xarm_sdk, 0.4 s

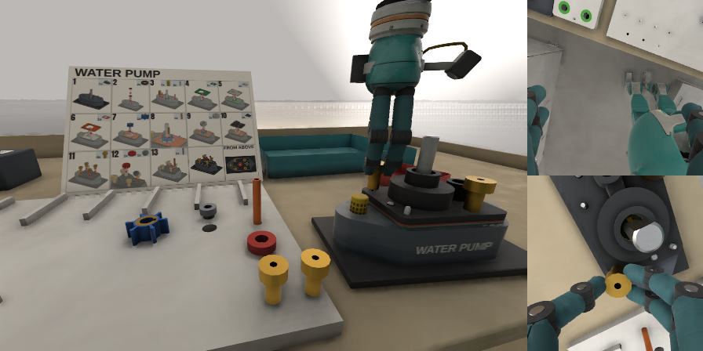R 378 -326 111, -1 -1 -100, -70 71 0, 16, tips 0 -16 145, 12 16 146, -12 17 146. L 344 276 398, 0 0 -100, 0 -100 0, 126, tips 0 75 145, 12 -74 147, -12 -74 147. Base. Head -29 18. Camera 190 -44 189, 83 -45 -31, -48 -88 0
right.set_servo_cartesian([378.3, -325.6, 110.8, 180.0, -0.5, -135.3])
right.set_gripper_position(108)
right.move_thumb(0.0, -16.5, 144.5)
right.move_index(11.5, 16.1, 146.2)
right.move_middle(-11.5, 17.3, 146.1)
left.set_servo_cartesian([344.0, 275.7, 397.5, 179.9, 0.0, 0.1])
left.set_gripper_position(850)
left.move_thumb(0.0, 75.1, 145.4)
left.move_index(11.5, -74.1, 146.5)
left.move_middle(-11.5, -74.1, 146.5)
base.move(0.0, 0.0, 0.0)
head.move(-28.6, 18.3)

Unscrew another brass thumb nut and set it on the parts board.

right.set_servo_cartesian([378.8, -325.1, 110.7, 179.5, -0.5, -99.2])
right.set_gripper_position(8)
right.move_thumb(0.0, -3.0, 138.9)
right.move_index(11.5, 5.4, 142.5)
right.move_middle(-11.5, 5.0, 141.6)
left.set_servo_cartesian([343.7, 275.4, 397.7, 180.0, 0.0, 0.1])
base.move(0.1, 0.0, 0.0)
head.move(-28.4, 18.2)
